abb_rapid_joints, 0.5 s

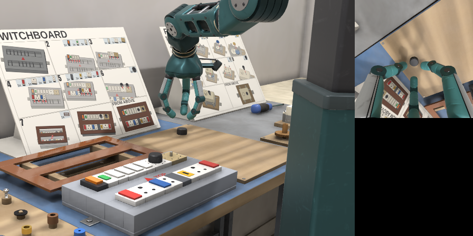R joints -26 28 56 -31 -57 -127, 550 180 58, 0 0 -100, -96 27 0, 35, tips 0 -26 153, 22 13 152, -22 13 152. Torso joints 808. Base. Camera -674 335 340, 97 -11 -23, -11 -99 4
MoveAbsJ [-26.3,28.0,56.4,-31.0,-56.5,-127.2], vmax, fine, tool0;
g_MoveTo 35.0;
Set_thumb [0.0,-25.9,152.8];
Set_index [22.5,13.0,152.5];
Set_middle [-22.1,12.8,152.2];
Set_torso [808.1];
Set_base [0.0,0.0,0.0];

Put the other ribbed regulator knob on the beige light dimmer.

MoveAbsJ [-26.2,29.5,48.5,-33.4,-51.1,-123.1], vmax, fine, tool0;
g_MoveTo 34.7;
Set_thumb [0.0,-26.0,152.8];
Set_index [22.5,13.2,152.4];
Set_middle [-21.5,12.5,152.4];
Set_base [0.2,-0.1,0.0];
